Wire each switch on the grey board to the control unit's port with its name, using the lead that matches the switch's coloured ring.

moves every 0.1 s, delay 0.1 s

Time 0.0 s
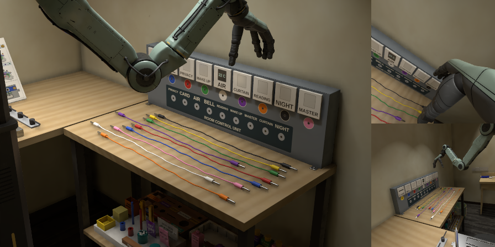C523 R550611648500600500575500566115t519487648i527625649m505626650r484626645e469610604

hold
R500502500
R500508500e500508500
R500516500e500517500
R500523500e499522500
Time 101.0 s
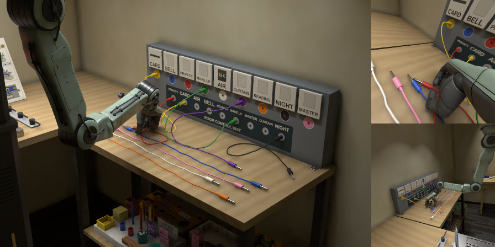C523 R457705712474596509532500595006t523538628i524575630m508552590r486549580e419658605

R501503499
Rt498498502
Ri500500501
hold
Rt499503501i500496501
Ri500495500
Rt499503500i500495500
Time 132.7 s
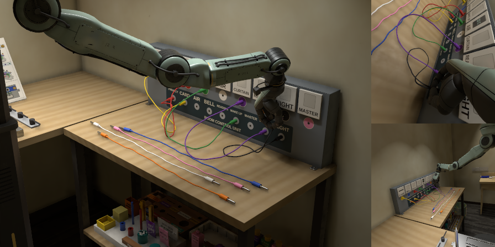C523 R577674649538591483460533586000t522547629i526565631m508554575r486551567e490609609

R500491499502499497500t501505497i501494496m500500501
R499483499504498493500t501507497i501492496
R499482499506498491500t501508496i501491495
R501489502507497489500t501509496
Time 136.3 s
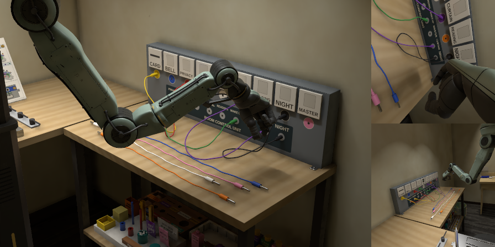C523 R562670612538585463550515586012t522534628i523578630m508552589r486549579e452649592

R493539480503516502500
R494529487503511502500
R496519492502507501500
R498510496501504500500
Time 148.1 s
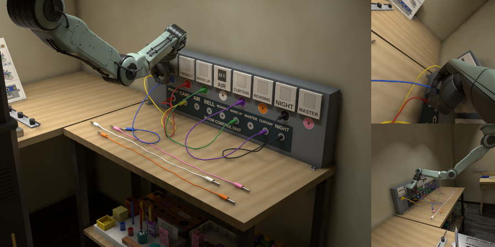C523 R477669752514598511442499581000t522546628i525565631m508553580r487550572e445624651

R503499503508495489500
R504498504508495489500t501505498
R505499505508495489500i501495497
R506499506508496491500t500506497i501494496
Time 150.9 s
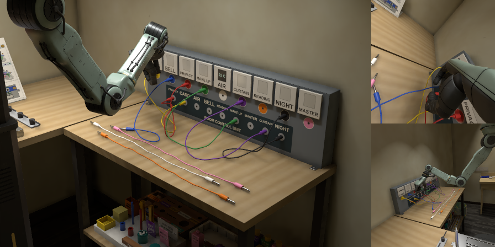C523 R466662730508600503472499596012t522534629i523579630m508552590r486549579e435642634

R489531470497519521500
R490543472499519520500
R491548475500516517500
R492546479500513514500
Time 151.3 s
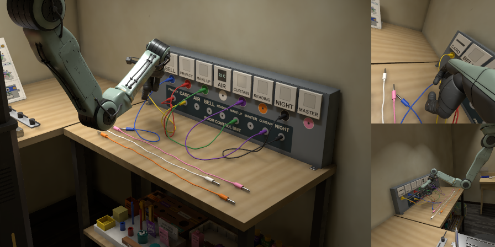C523 R459677715474597502505500600012t522534629i523579630m508552590r486549579e429653616

R494537485501510511500
R495527490501507507500
R497516494501504504500
R499506497
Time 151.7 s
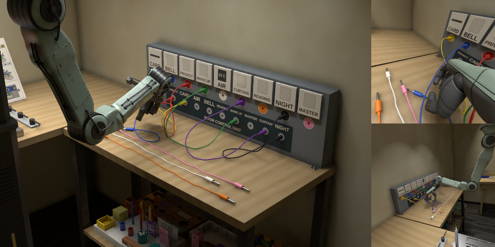C523 R456692709460592507519501598012t522534629i523579630m508552590r486549579e424656608

hold
R500500500
hold
hold
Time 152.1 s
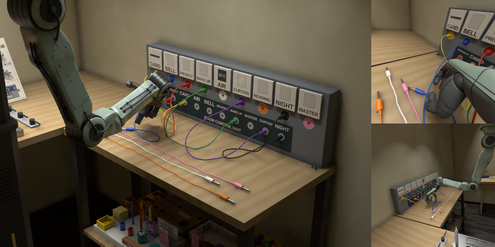C523 R456692709460591508519500598012t522534629i523579630m508552590r486549579e424656608

hold
R501505500t500501500
R501511500i500499500
R501516500t500504499i500496499m500500499r500500499
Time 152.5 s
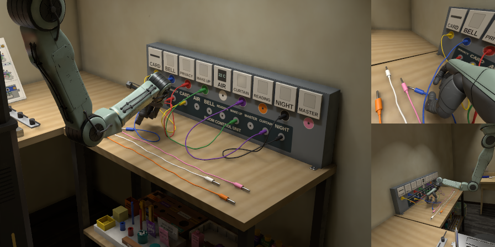C523 R456694709460591508519500598011t522535629i523579630m508552590r486549579e424656608

R501517500500499500500t500501500i500499500m499500500r500500501
R499516500i500499500m499500500r500500501
R497514500t500506498i501494498m500500498r500500498
R493510501t500499500i500499500m501500500r501500500
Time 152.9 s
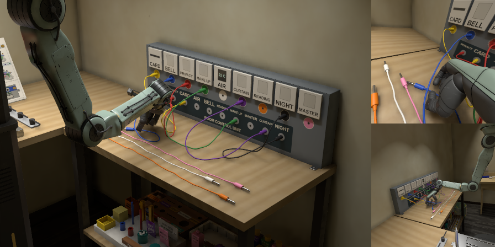C523 R456701709460591507518500598009t522537629i524576630m507552589r486549580e424656608

R491506502t500500499i500499500
R490504502t500498501i500502501r500500501
R491504501i500501501
R495504501
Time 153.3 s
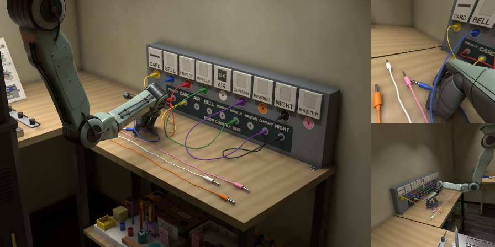C523 R451704710460591507518500598007t522538628i524575630m508552589r487548579e422657607

R497504500
hold
R499502500
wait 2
Rt500503501i500497500
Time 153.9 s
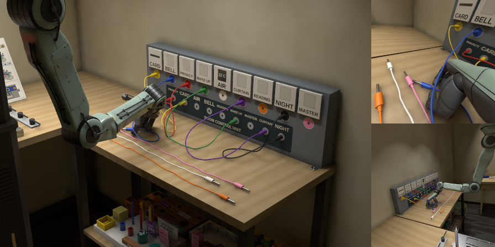C523 R451705710460591507518500598007t523538628i524575631m508552589r487548579e421657606

Rt500504501i501495500
Ri500495500
Rt499503500i500495500
Ri500495500
Rt499503500i500495500
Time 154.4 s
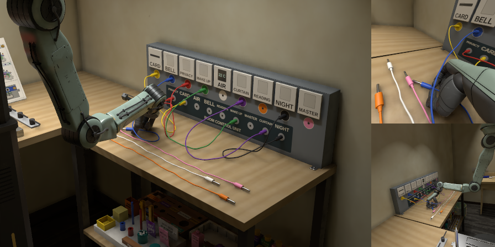C523 R451705710460591507518500598000t523541628i524570631m508552589r487548579e421657606

Rt499503500i500495500
Rt500501500i501498499
Rt500505498i501495497m500500498r500500498
Rt501509496i502491495m500500496r500500496
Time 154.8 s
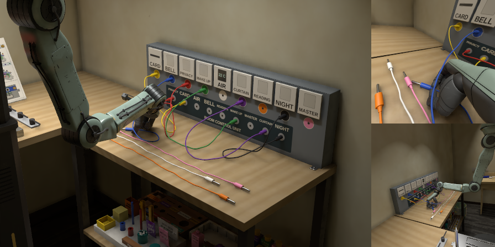C523 R451705710460591507518500598000t523543628i525565631m508552589r487548579e421657606

R500500500t501510496i502491495
R500497500m500500496r500500497
R500493500t501508496i501493496m500500496r500500497
R500489500t500504498i500495498m500500496r500500497
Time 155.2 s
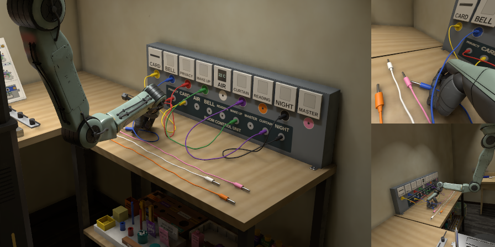C523 R451705710460591507518500598000t523545628i526564630m508552585r487549575e421657606

R500485500i499496498m500500496r500501497
R500483500m500500496r500501497
R500486500m500500496r500501497
Rm500501497r500501497
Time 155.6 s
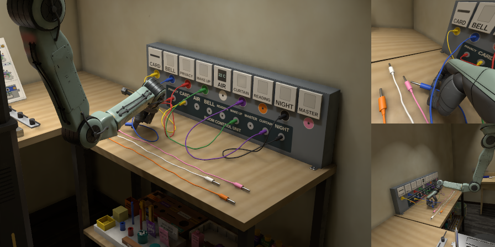C523 R451698710460591508518500598000t522545628i525564630m508552579r487550571e422657607

hold
R500500500m500501499r500501498
hold
R504498496500504500500
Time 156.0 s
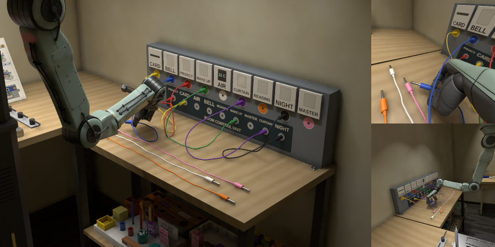C523 R451697710460591507518500598000t522545628i525564630m508554576r487551568e422657607

R510496489500511500500
R517494481499519499500
R522492474499525499500i501495498r500501500
R523490473500529499500t501506497i501494497
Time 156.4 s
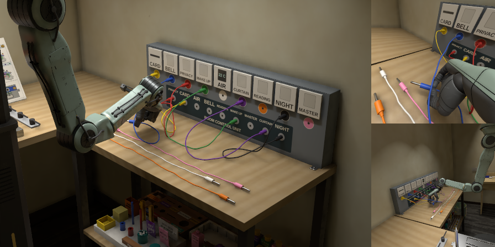C523 R456695704463592515538501592000t522545628i525564630m508554576r487551567e418659601

R520489476499531499500t501507497
R517489480499531499500t501508496i502492496
R516489482499531498500t501509496i502491495
R514489484498531498500t501510496
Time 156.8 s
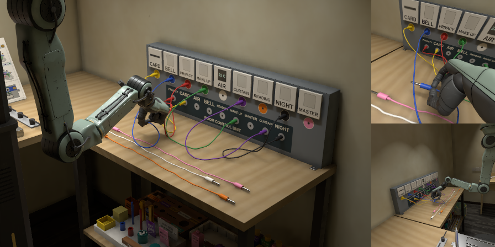C523 R466689694476592530579500561000t522545628i526563630m508554576r487552567e408661589

R512489485498531499500t501510495i501491495
R512489487498531499500
R511490488498530499500
R511490490498530499500
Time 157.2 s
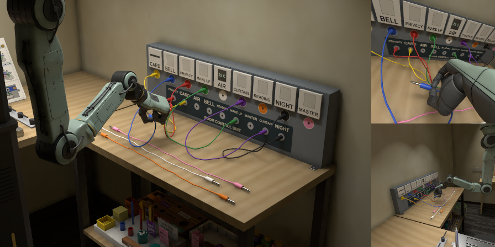C523 R472685688491593535597500524000t522545629i526563631m508554576r487552567e406661587

R512491492498531500500
R513493494498531500500
R514495496498531500500
R516497500498531500500
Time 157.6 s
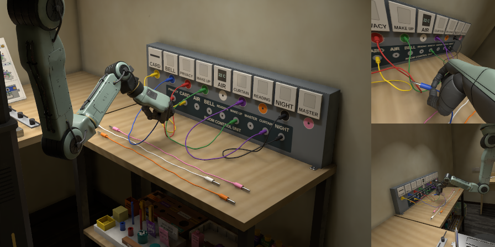C523 R479682684509594534596500472000t522545629i526563631m508554576r487552567e410660596

R517501505498531500500
R519505510498529501500
R522508516498527501500
R525510520498524501500
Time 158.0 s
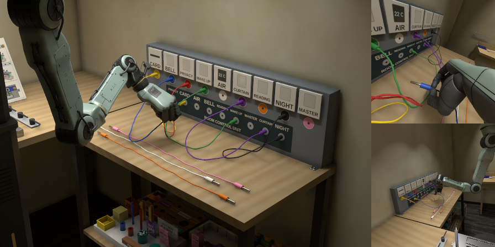C523 R487683687521594526578500437000t522545629i526563630m508554576r487552567e415657610

R528510524499518500500
R529509527500511500500
R528507527500505500500
R526506525
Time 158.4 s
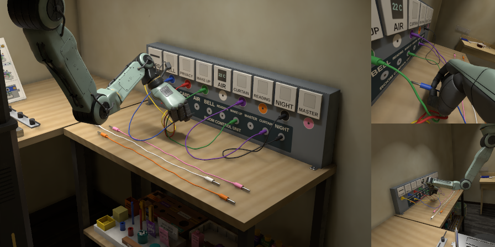C523 R499688698526595519561500420000t522545629i526563630m508554576r487552567e425648629

R523505522
R518504518
R511503511
R505501506
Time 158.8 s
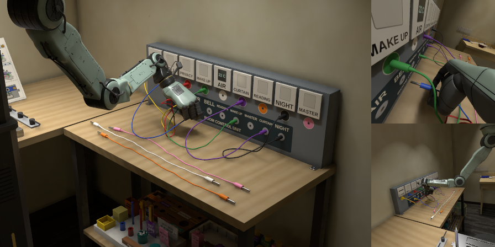C523 R509690707526595519560499420000t522545629i526563630m508554576r487552567e433638641

R502500502t501509496i501492496
Rt501505497i501495497
Rt501505498i501495498
hold
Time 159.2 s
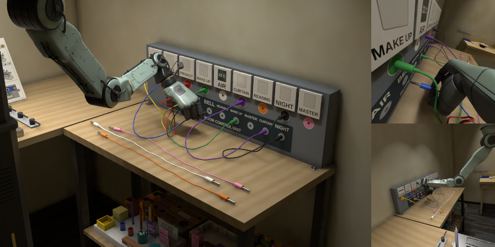C523 R509690707526595519560500420000t522545629i526563631m508554576r487552567e434638641

R500500501
R503500504500501501500i500495497
R506500507500502502500
R507500507
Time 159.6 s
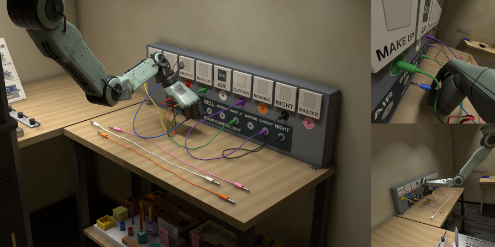C523 R510690708525595519560500420000t522544629i525563631m508554576r487552567e434637642

R506500505
R505499504t501507497i501494497
R504498504t501508496i501493496
R503499503t501509495i502492495
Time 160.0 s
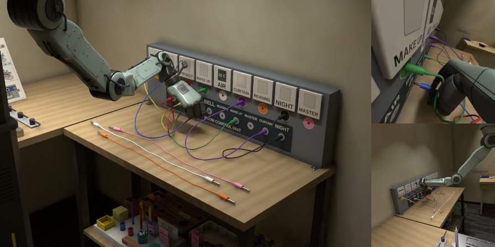C523 R512690711525595519559500419000t522545629i525563631m508554576r487552567e437633646

Rt501510495i502491495
Rt502511495i502490494
hold
hold
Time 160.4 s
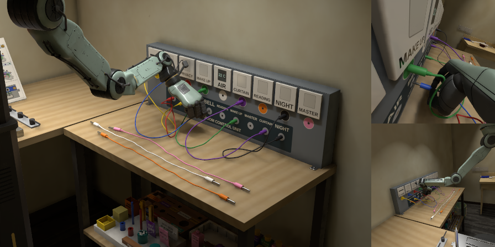C523 R513690711525595519559500419000t522545629i525563631m508554576r487552567e437633646

R503499503503499497500t502512493i503488493
R506499505506497493500t502516492i503485491
R507500506508497492500t502516491i503485490
R508498508508497492500t503516491
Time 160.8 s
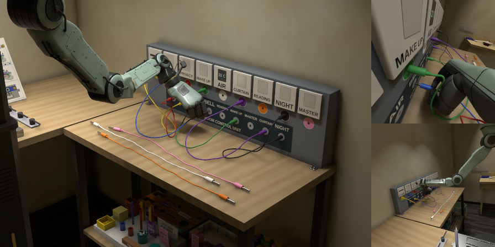C523 R515690713532591527562501421000t522546629i525563631m508554576r487552567e435636643

R507499507506497493500t503516491i503484490
R507498508505498495500
R509498510504499497500
R510498511504499497500
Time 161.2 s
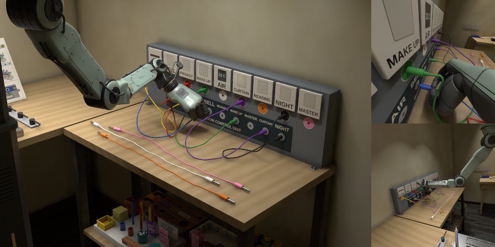C523 R516690714538586533564501423000t522545629i525563631m508554576r487552567e433639640

R509499509503499497500
R508498509504498497500
R508498509
hold
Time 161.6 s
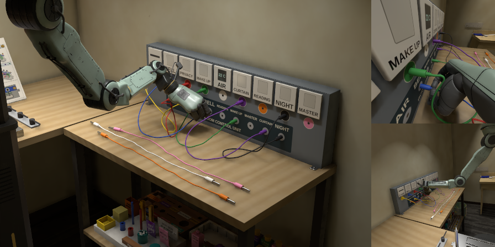C523 R518690716541583537565502424000t522545629i525564631m508554576r487552567e433640640

hold
R503497505t503514492i503486491m500500501r500499501
R499496500t502504497i501497496m500499506r500498505
R495494496t501493500i499510499m499501509r500500508
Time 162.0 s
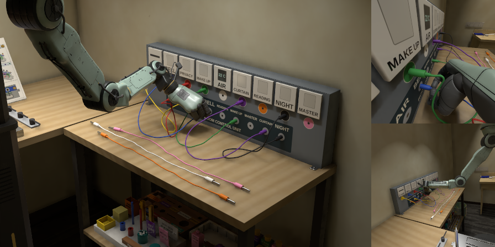C523 R518690716541583538566502425000t522545629i525564631m509553578r487551569e432641638

R490490490t500489502i498514500m499499510r500498510
R481484482t500488501i498514501r500498507
R475481476t500494500i499506501m500499504r500498504
R470483470i500501500m500500502
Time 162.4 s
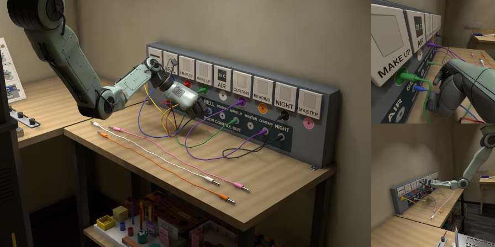C523 R510683709541583538566503425012t522534629i523579631m508552588r487548579e427647631

R465487467499499500500
R464485472499493500500t500501500
R465480481499486501500
R467476488498481501500
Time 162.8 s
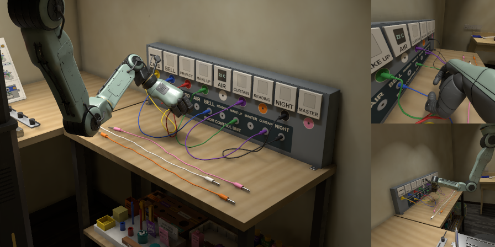C523 R497677698538583541571502430012t522534629i523578631m508552589r487548580e420654619

R469474496497476501500
R470474502497471501500
R472478506498469501500
R472483507498469501500
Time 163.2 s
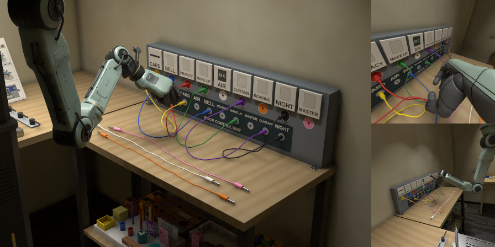C523 R482666697519585549592501462011t522535629i523578631m508552589r487548580e414658607

R473489507497469501500
R472494507497468501500
R472499507498468500500
R472505507498469500500
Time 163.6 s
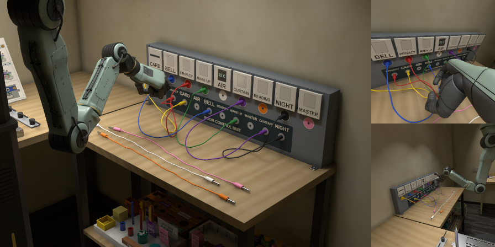C523 R469661700495588548600501508011t523535629i523578631m508552589r487548580e412659601

R472513507498469499500
R472521508498469499500
R472532508498469499500
R472541508498469499500
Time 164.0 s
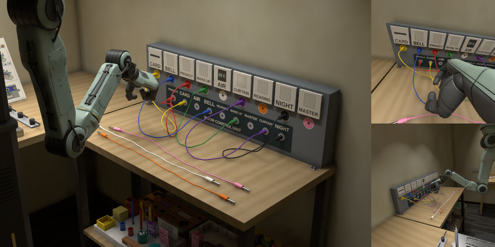C523 R454670703475590535582500558011t523535629i523578631m508552589r487548580e410660595

R474546507499472499500
R478544506499476499500
R483535504500482500500
R488525503500487500500
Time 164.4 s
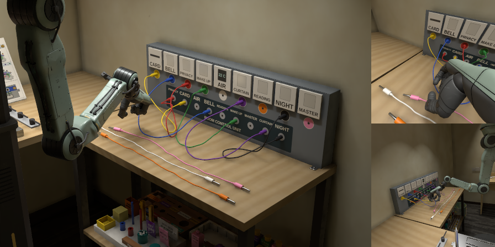C523 R444688705466591523555500583011t523535629i523578631m508552589r487548580e410661593

R494514501500493500500
R498506500
hold
hold
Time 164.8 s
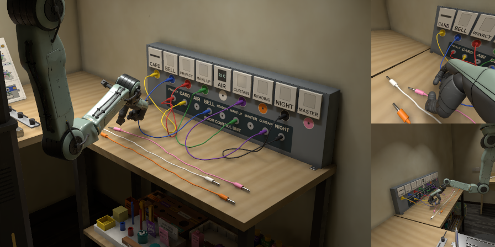C523 R442692706464591520550500587011t523535629i523578631m508552589r487548580e410661593

hold
R497505502t500503500i500497500
R494510503t500503498i500496498r500500499
R491515503t500500499i500499500r500501500
R491517503500499499500t500499500i500499500r500500501
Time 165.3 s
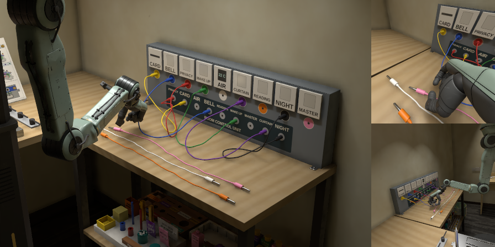C523 R441694706464591520550500586008t523537629i524576630m508552589r487548579e409661592

R493517503t500505498i501494498m500500498r500500498
R496515502t500500501i500499500m500500501r500499500
R499512500t500501500i500499500m500500501
R500510500t500498501i500503501r500500501
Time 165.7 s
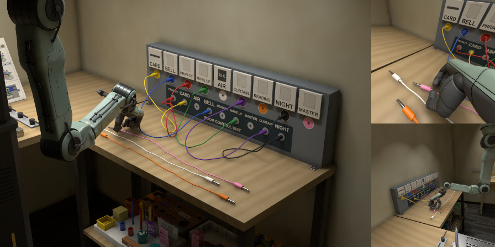C523 R438702707465591520549500587004t523539627i524573629m508552588r487548578e408661591

R500507500
R500505500
R500503500
hold
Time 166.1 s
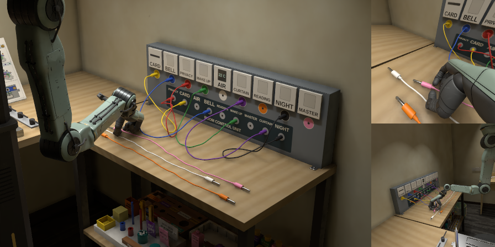C523 R438705707465591520549500587007t523537628i524575630m508552589r487548579e408661591

Rt499500501
hold
Rt499501501i499499500
Rt499504501i500496501
hold
Ri501495500
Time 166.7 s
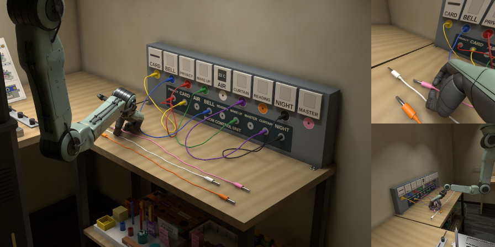C523 R438705707465591520549500587004t523540629i524573631m508552589r487548579e408661591

Rt500502500i501494500
Rt500502500
Rt499503500i500495500
Rt499503500i500495499
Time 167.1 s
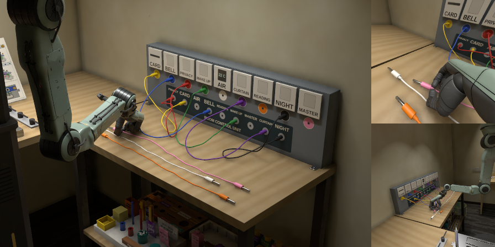C523 R438705707465591520549500587000t523543628i525566631m508552589r487548579e408661591

Rt499504500i500495499
Rt500501500i501498499
Rt500505498i501494497m500500498r500501498
Rt501509496i502491495m500500496r500500496
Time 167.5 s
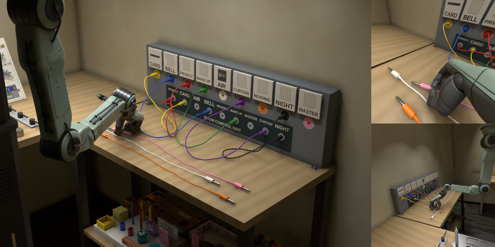C523 R438705707465591520549500587000t523544628i525565631m508552589r487548579e408661591

Rt501510495i502490494
R500499500m500500496r500500497
R500495500m500500496r500500497
R500490500t501508497i501492496m500500496r500500497
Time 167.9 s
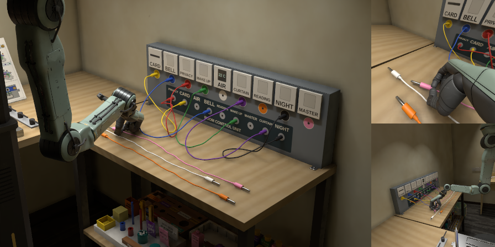C523 R438704707465591520549500587000t523545628i526563630m508552583r487549574e408661591

R500487500t500505498i500495497m500500496r500501497
R500484501t500504499i500495498m500500496r500501497
R500484500m500500496r500501497
R500489500t500505498m500501497r500501497
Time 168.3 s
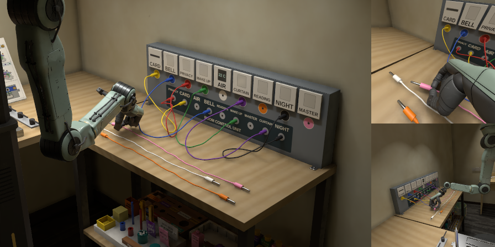C523 R438698708465591520550500587000t522544629i525563631m508552579r487549571e408661591

hold
hold
Rm500501499r500502499
R501498500500501500500
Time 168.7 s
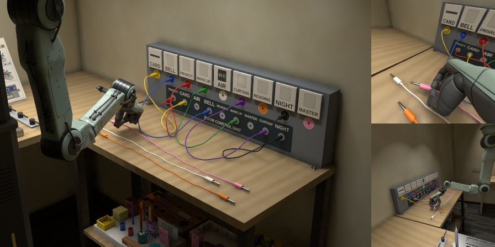C523 R438697707465591520549500587000t522544629i525563631m508554576r487551568e409661592

R506488497500504500500
R511475493500507500500
R518461488501511499500
R523452484501515498500t501506497i501494497
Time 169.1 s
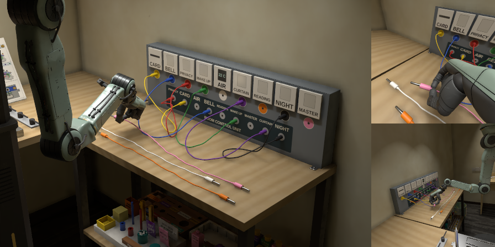C523 R441689705467591523556499583000t522544629i525563631m508554576r487552568e408661591

R528452480501519498500t501507497i501493496
R533457477501522498500t501508496
R538465474501524497500t501509496i501492495
R541473470501526496500t501510495i502491494
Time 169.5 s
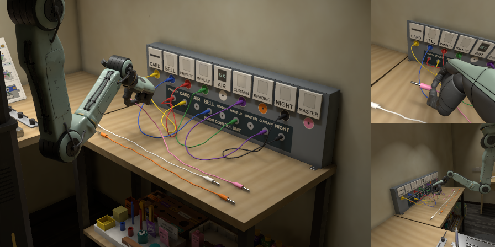C523 R455669697479592534578495562000t522544629i525563631m508554576r487552568e408661590

R544482467500528496500t501511495i502490494
R546489466500529496500
R547495466500529496500
R547499466499529496500
